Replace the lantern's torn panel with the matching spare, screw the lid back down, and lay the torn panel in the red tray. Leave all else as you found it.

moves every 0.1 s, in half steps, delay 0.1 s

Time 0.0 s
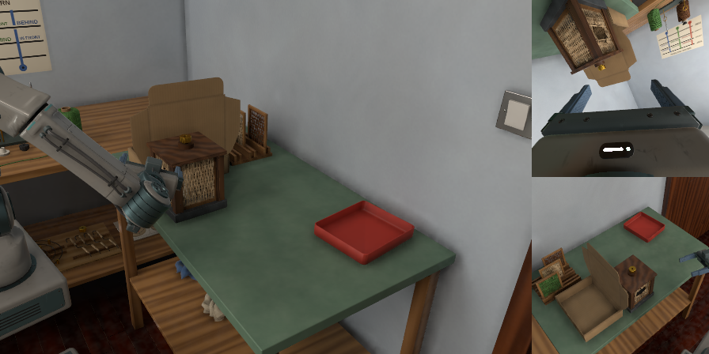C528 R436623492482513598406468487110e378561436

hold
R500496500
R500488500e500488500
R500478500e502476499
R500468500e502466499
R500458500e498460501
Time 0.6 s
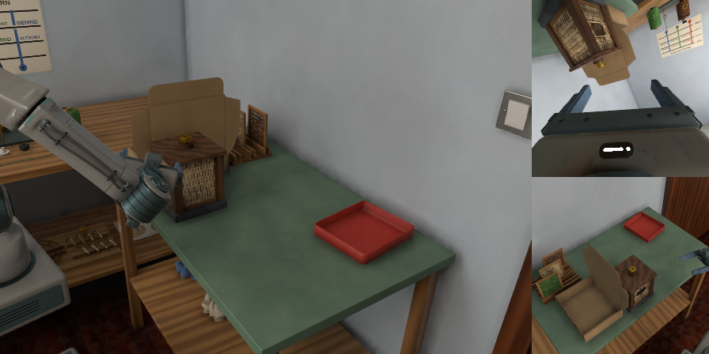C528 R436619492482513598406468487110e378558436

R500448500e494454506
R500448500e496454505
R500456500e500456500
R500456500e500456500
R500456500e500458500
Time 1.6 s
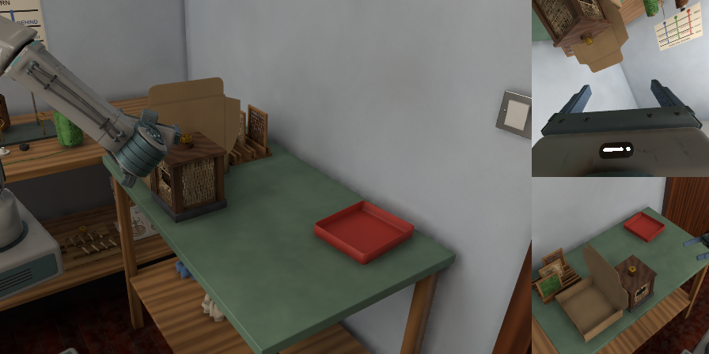C528 R436595492482513598406468487110e377535437

R500460500e500460500
R500460500e500460500
R500462500e502460499
R500460500e502460499
R500460500e500460500
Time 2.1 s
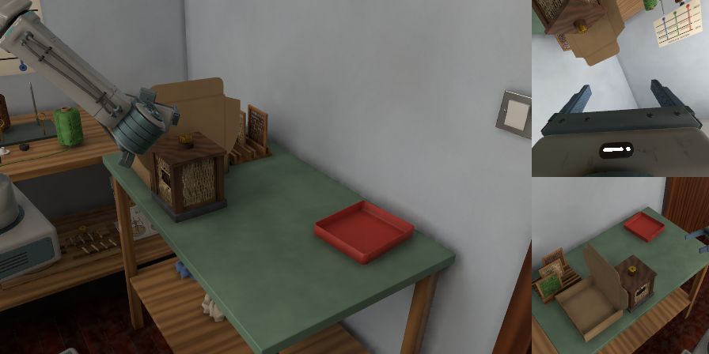C528 R436585492482513598406468487110e377524437

R500460500e500460500
R500462500e501460497
R500468500e506462494
R500480500e506474494
Re502488496
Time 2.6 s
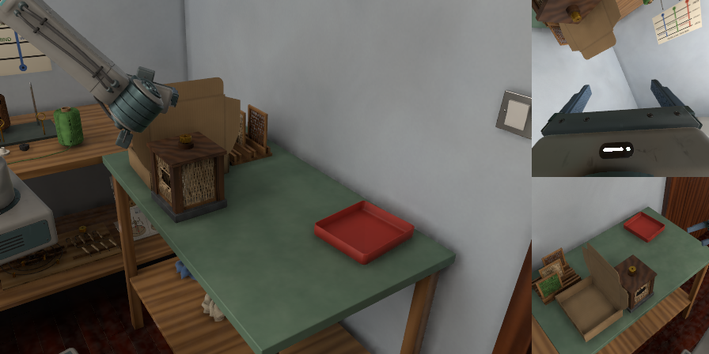C528 R436575492482513598406468487110e378514437

hold
hold
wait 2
R500504504497498499500
R498508508496496500500
R499514513493496500500
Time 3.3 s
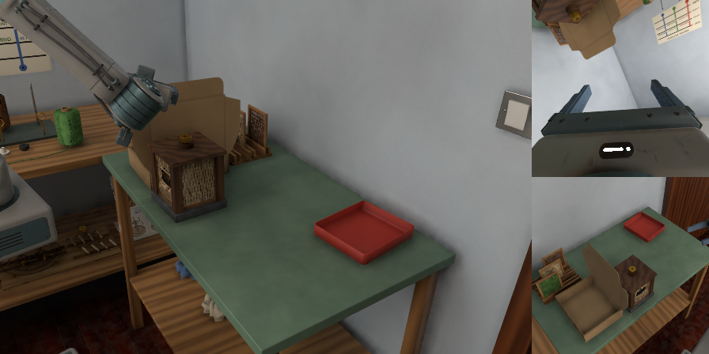C528 R436575492482513597406468487110e379512436

R501518516492494498500e512500516
R500522519490492499500e517500520
R499528524487490499500e518500522
R497532525485488498500e519500523
R495536527482486497500e522500527
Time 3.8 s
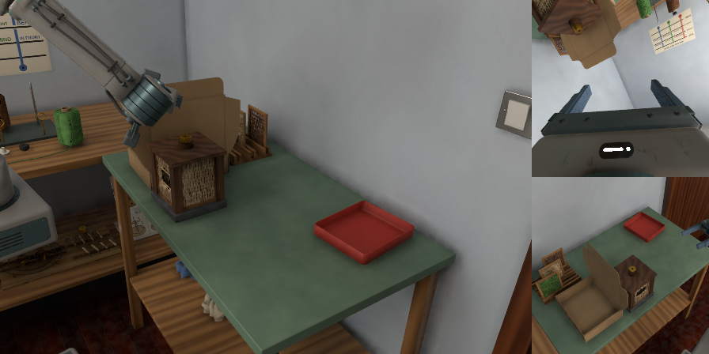C528 R436581497476522595407468484110e382513440

R498538530481486496500e522498531
R497540533480484494500e522498536
R495544534477482493500e521500541
R494546532476482492500e521500544
R496546531474480488500e517498546
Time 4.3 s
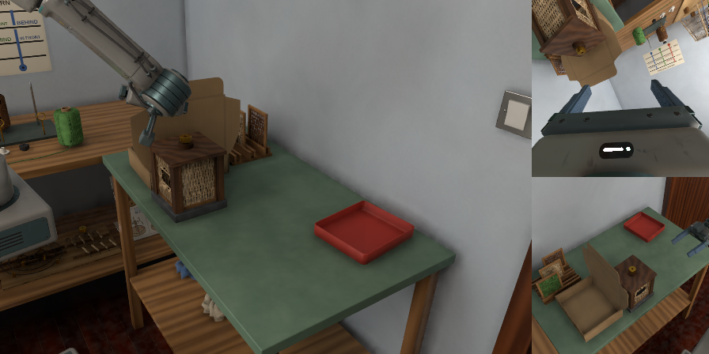C528 R435591505464539585409468476110e389513449

R497544533474478488500e517498549
R497544533474478485500e514500553
R497544533475478483500e511500555
R499542532475476483500e507500557
R501540532474476481500e506500558
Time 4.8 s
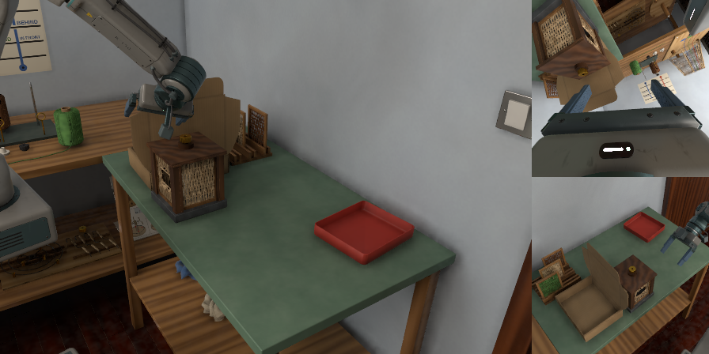C528 R434604513455562564411472465110e393513462

R504536533476476480500e500498559
R503532531476476477500e495498560
R506528532478474476500e491498557
R509522532480474475500e487500555
R510518534482474476500e485500555
